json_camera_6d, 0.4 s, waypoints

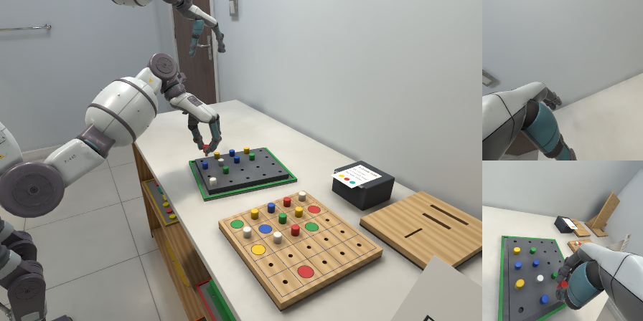R -112 -48 947, 2 88 48, 90 19 -38, 8, tips 22 45 152, 34 71 154, 8 75 154. L -134 -441 1212, 3 88 47, -77 31 -55, 119, tips 22 14 152, 30 -130 154, 6 -130 154. Camera 512, -3 -88 -47
{"right": {"position": [-0.112, -0.048, 0.947], "rotation": [0.426, -0.443, 0.789, 0.905, 0.185, -0.384], "gripper": 0.008, "thumb": [0.022, 0.045, 0.152], "index": [0.034, 0.071, 0.154], "middle": [0.008, 0.075, 0.154]}, "left": {"position": [-0.134, -0.441, 1.212], "rotation": [0.635, 0.344, -0.691, -0.772, 0.315, -0.553], "gripper": 0.119, "thumb": [0.022, 0.014, 0.152], "index": [0.030, -0.130, 0.154], "middle": [0.006, -0.130, 0.154]}}

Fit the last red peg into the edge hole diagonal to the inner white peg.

{"right": {"position": [-0.070, -0.003, 0.859], "rotation": [0.480, -0.424, 0.768, 0.877, 0.209, -0.432], "gripper": 0.000, "thumb": [0.023, 0.058, 0.148], "index": [0.032, 0.065, 0.152], "middle": [0.008, 0.067, 0.151]}, "left": {"position": [-0.135, -0.441, 1.212], "rotation": [0.635, 0.345, -0.691, -0.772, 0.315, -0.553], "gripper": 0.119, "thumb": [0.022, 0.014, 0.152], "index": [0.030, -0.130, 0.154], "middle": [0.006, -0.130, 0.154]}}
